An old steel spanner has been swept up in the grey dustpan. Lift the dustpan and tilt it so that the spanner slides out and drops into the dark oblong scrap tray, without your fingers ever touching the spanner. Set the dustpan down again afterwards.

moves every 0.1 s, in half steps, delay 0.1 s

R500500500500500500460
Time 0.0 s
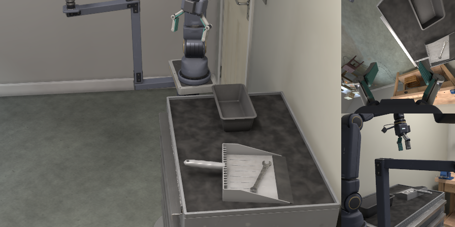C532 R509685668484599495588512453096e518654741

R502506493499504496460
R502514480497510492460
R505528465497518484500
R507542447495524479500
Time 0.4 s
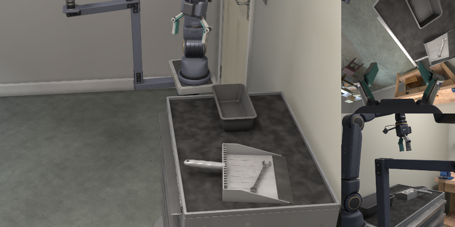C532 R510688665488599494585507448094e518654740

R510554435495530472461
R511562427497536467500
R512566422499538465500
R512568422499538466500
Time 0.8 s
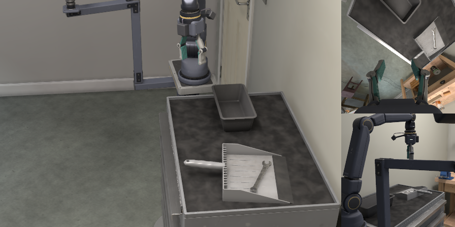C532 R512700650508599493570489429061e516656729

R512568422501538466500
R512570422505536465500
R512572424507536466500
R510574425507534466500
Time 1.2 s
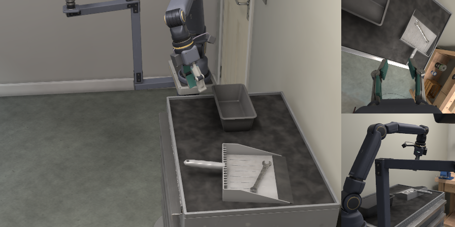C532 R515715633532594490543477413052e511663714

R511574427510532467500
R511574427512532466500
R512576428514530466500
R510576429516528467500
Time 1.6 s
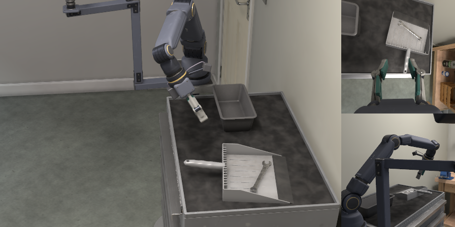C532 R517732617552585488514478403052e505674698

R511572433515526470500
R510568437514524472500
R507556451513518477500
R505540466509512484500
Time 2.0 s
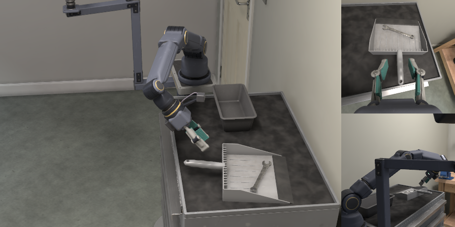C532 R519747603567573487492490401052e499694684

R504522480505508490500
hold
hold
hold
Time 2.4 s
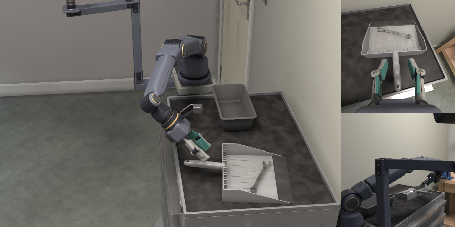C532 R520751600571569486487494401052e497704679

hold
R506514500500498500500
R515532499503496501500
R525552500506494500500
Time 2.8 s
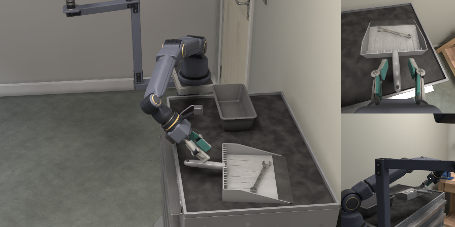C532 R520752600571569487487494401052e497704679

R534564501506492500500
R536564500506494498500
R532556502504496499460
R528540501502496499460
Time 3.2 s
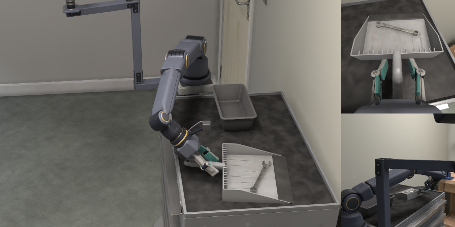C532 R527767600572569494492499400052e500712676

R521522499502498499460
R512510498
hold
R500500500500500500460
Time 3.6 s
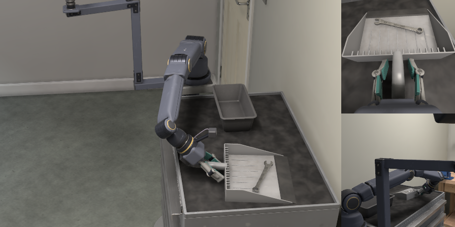C532 R531771600572569496494500400046e502716674

R500500500500500500460
R500500500500500500466
hold
hold
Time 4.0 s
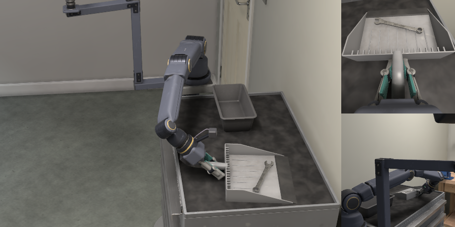C532 R531771600572569496494500400020e502716674

hold
hold
R500488500
R499474503
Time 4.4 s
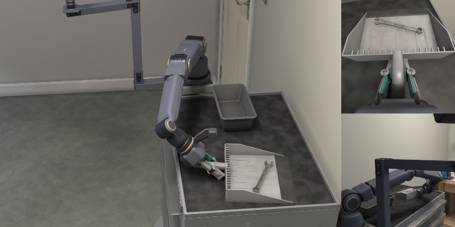C532 R531771600572569496494500400019e502716674

R496456508
R491448511499498498500
R492454513
R494468513
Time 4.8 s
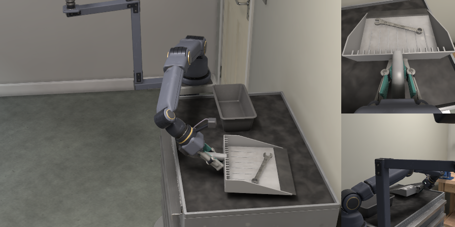C532 R530762601571570496494500400019e501710676

R494484508
R497494503499498498500
hold
hold
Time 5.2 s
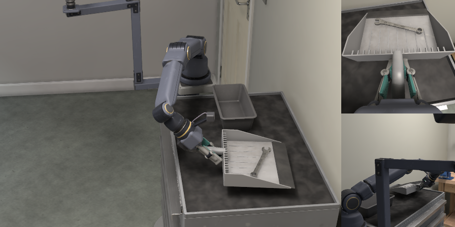C532 R529759603571570496495500400019e501706677

R493492511
R486482526501498497500
R473470545500494500500e494444527
R464464563500492500500e492432539
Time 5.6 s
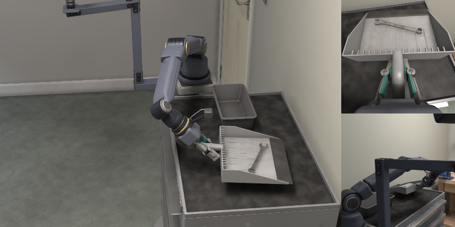C532 R527757607572570498497500400019e500702679

R456462574501492502500e484428548
R452466582501490502500
R450472589501488502500
R449478591503488501500
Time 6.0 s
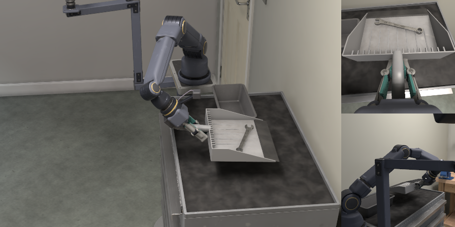C532 R519750621570571501502499400019e497687689

R448482589503488501500
R448488589500488500500
R447492592500488500500
R447494592501490502500
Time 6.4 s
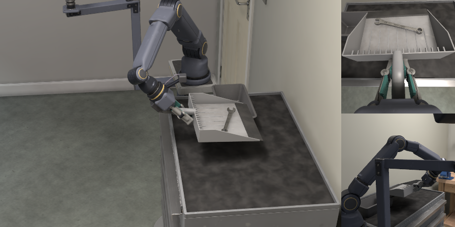C532 R506746643568573507512499401019e494676700

R447496592501490502500
R446496590502488499500
R449498585502488499500
R454498577503490501500
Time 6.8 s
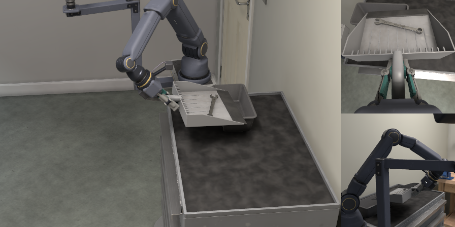C532 R495745663566574513520499402019e492669711

R466498560500492500500
R478498541
R488498521502498499500
hold
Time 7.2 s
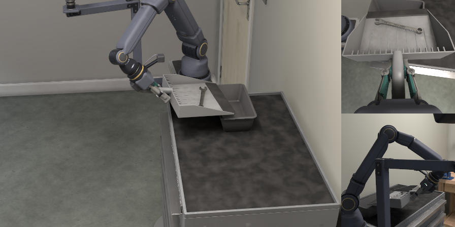C532 R488745674565575515524499403019e491666717

hold
hold
R502488499499500504500
R504474501497500510500
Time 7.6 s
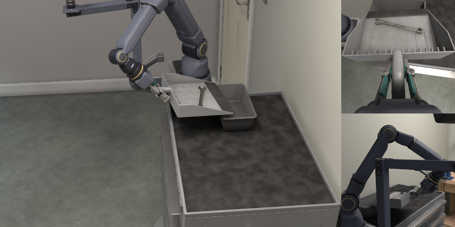C532 R488745674564575516525500403019e491666717

R510462503497500516500
R514454504496500520500
R516450505494500521500
R518450504494500521500
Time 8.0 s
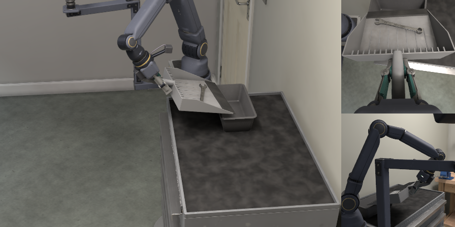C532 R490736675552585513525500403019e498661723

R521450506495500523500
R525450506494500525500
R530448507494500525500
R535446509494498527500
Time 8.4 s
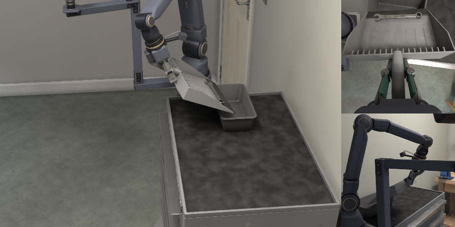C532 R495725676534594508524500403019e508656735

R539446510493498528500
R539450510492500526500
R532464508494500521500
R523478507496500514500
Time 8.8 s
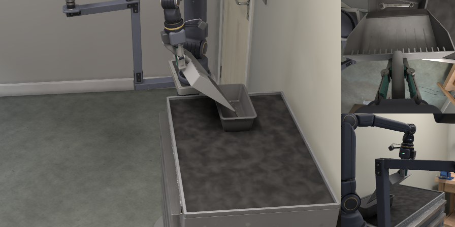C532 R504714678512599503525500403019e517653747

R511490502
R504496501500500500500
R500498500
R500500500500500500500
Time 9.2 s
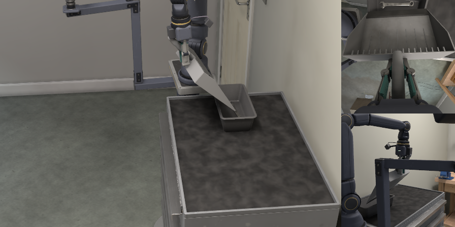C532 R506712679508600502525500403019e519653751

R499500496
R503504484501502497500
R507508466502504493500
R514516442502506489500
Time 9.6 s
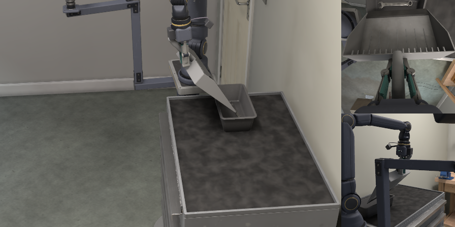C532 R506713676509600502524500403019e518653749

R519522424503508484500
R521526413504510480500
R525528405503510478500
R527530404503510478500
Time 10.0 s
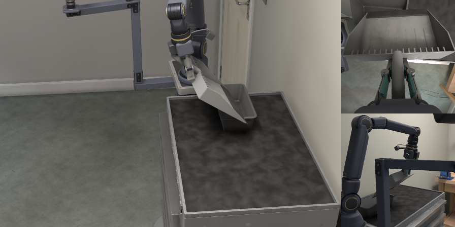C532 R510718659521598504518501402019e512656733

R527532406501510478500
R528536408501510478500
R528540408501512478500
R529544410500512477500
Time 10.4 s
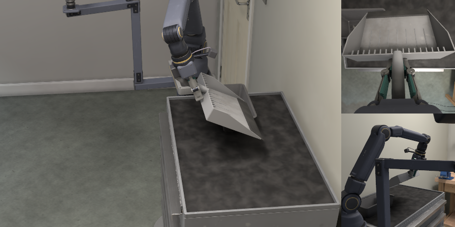C532 R516724641535594505511501401019e507664712

R528550414500510477500
R527556419499510477500
R529562423499510477500
R527568430499508477500
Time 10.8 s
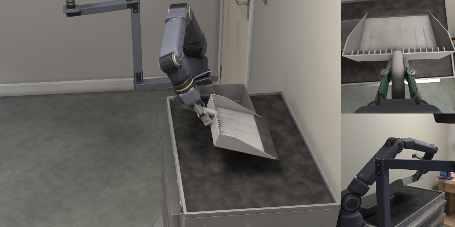C532 R522736623550587502503501400019e502678695

R524574435499508477500
R522580442499508477500
R522584448499508477500
R521582455497506480500
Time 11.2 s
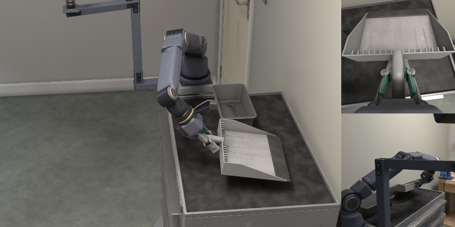C532 R528754607565576499497501400019e499696682

R515576463497504484500
R509560478
R505542490499502496532
R503522497
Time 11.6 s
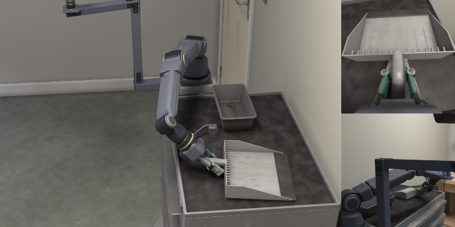C532 R531770601572570496494500400019e498713676

hold
hold
hold
hold
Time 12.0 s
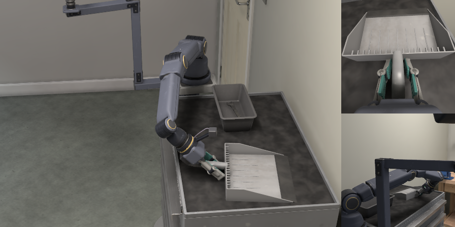C532 R531771600572569495494500400036e498715675

hold
hold
hold
hold
R489482499500500500540
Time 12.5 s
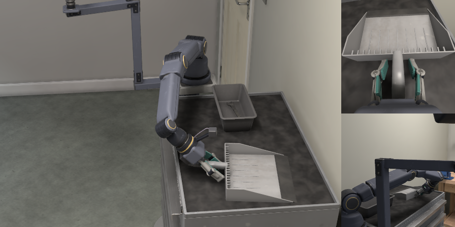C532 R531771600572569495494500400052e498714675

R479460501498502501540
R467432503496504501540
R461412503494506500540
R456404502492508501539
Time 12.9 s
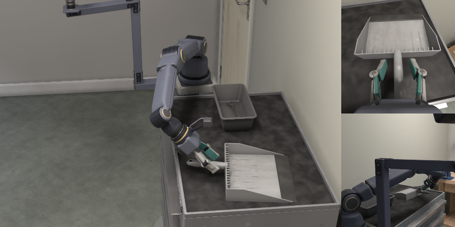C532 R526760601572569492492498400060e496710677

R458406502492508501500
R466426501494506500500
R477448500496504499500
R490474501
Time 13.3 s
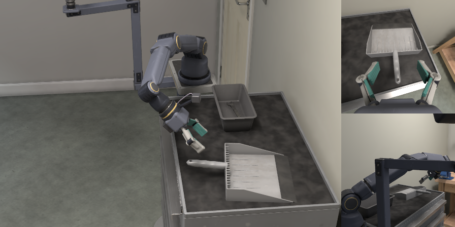C532 R518742601571569485486492401094e493700683

hold
R500500500
hold
hold
